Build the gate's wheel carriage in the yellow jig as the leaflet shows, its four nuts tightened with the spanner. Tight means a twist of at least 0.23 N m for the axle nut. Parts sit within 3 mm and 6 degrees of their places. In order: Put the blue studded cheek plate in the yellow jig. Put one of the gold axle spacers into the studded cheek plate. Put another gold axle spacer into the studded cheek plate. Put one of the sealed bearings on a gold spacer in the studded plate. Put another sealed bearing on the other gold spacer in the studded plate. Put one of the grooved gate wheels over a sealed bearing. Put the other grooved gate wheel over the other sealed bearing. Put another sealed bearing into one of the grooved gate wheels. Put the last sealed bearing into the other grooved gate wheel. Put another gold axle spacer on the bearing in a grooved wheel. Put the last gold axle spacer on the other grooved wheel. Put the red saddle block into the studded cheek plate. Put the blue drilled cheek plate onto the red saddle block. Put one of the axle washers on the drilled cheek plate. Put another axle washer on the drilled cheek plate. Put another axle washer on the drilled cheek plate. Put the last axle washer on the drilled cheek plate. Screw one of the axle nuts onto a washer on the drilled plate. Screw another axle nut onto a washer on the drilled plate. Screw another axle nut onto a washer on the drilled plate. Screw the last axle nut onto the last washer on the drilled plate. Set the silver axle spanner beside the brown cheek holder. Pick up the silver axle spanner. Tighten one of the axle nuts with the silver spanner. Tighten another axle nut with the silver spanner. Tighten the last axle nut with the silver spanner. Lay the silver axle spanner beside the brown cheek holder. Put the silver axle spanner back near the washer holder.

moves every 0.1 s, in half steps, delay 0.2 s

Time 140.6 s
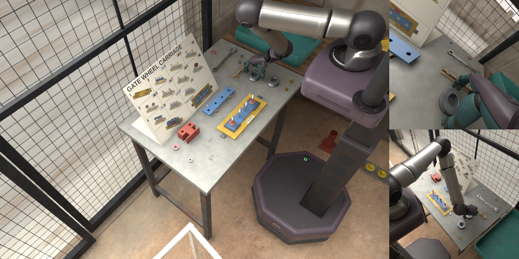C554 R560765523500600500424500566072t515505624i524591625m506592625r490540565l479539559e539645475

Rt500511500i500488500m501488500
Rt499497500m500488500
Rt500506499i499496499m500498499r500500499
Rt501520497i499493499m499495498r500500497l500500498
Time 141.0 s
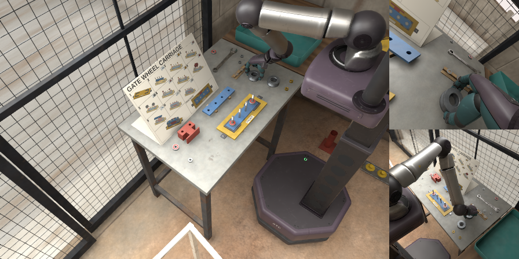C554 R560765523500600500424500566050t515515625i524579625m507579625r490540566l479539559e539646475

Rt503533493i499491498m500492497l501500497
Ri499489498m500489497r500500497
Rt503529493i499484497m500485496r500500497l501501497
R502492500m499483496r500500497
